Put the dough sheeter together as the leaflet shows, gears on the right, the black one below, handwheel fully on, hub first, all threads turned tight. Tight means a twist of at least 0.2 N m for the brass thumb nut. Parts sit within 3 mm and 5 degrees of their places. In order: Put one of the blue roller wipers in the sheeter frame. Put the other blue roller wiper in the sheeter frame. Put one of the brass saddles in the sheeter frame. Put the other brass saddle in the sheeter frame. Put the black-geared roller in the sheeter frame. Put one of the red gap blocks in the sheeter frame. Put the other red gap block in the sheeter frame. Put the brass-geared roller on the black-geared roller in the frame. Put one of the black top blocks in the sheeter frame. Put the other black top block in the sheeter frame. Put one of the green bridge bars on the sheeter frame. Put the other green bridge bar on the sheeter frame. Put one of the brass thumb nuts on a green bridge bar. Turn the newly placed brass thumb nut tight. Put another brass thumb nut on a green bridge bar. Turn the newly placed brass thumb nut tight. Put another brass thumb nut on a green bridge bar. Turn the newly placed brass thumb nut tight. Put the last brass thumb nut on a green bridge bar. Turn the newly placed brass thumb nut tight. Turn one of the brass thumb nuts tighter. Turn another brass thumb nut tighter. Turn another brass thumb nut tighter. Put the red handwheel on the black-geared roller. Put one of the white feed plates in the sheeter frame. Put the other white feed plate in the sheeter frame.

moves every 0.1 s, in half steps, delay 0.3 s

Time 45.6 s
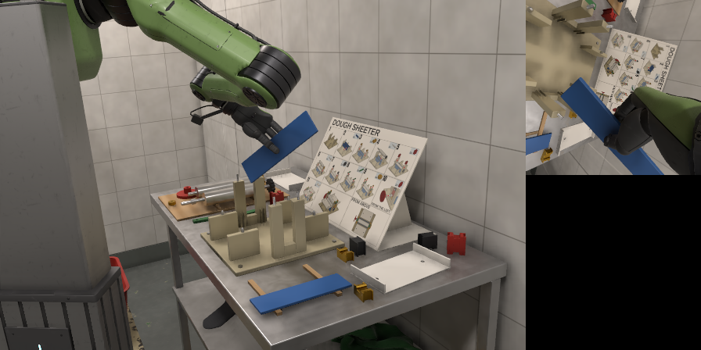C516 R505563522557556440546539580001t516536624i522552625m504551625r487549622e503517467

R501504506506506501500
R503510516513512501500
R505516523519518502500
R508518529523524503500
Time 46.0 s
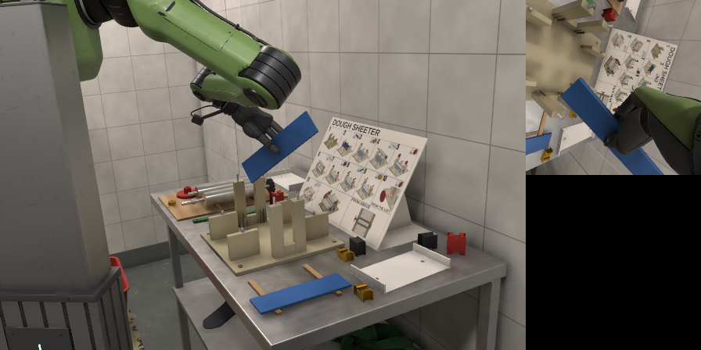C516 R505564523556557440547537580001t516536624i522552625m504551625r487549622e502518468

R508520529525526503500
R508522529525524503500
R506524527523524503500
R505522525523524503500
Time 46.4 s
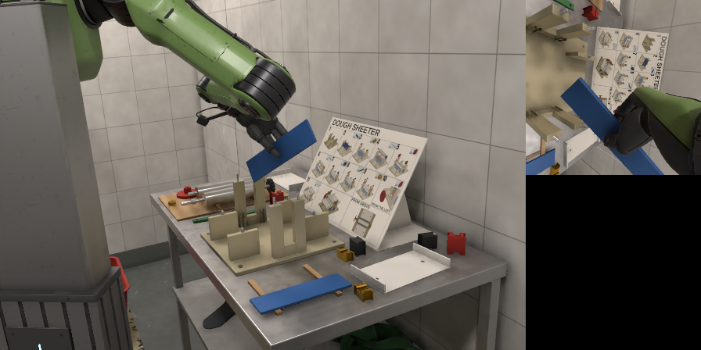C516 R506567528546566441558528577001t516536624i522552625m504551625r487549622e500522470

R503522526523524503500
R503520526523526503500
R503520524523526503500
R503518522523526503500
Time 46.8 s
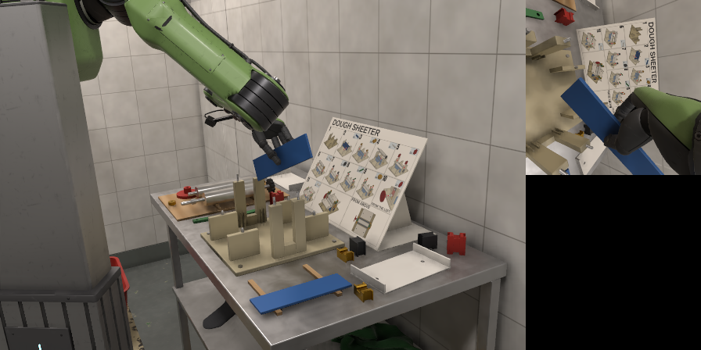C516 R507574536532578447573515567001t516536624i522552625m504551625r487549622e496529473

R500516520523526503500
R498516521523526503500
R496520519524524505500
R496522517522524506500
